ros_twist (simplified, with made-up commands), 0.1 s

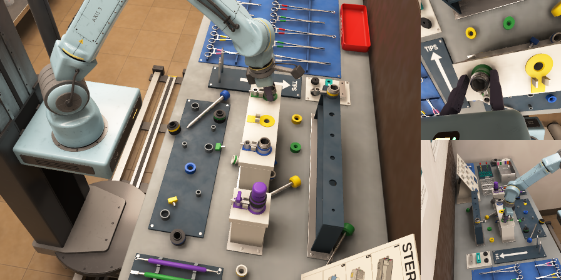R 607 101 136, 31 1 -95, 3 -100 0, 40. Base. Camera 605 -710 917, -12 62 -77, 98 20 0

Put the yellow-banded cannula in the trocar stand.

twist: {linear: {x: 0.002, y: -0.010, z: 0.001}, angular: {x: 0.00, y: 0.00, z: 0.00}}
gripper: {position: 0.040}
cmd_vel: {linear: {x: 0.000, y: 0.000}, angular: {z: 0.00}}
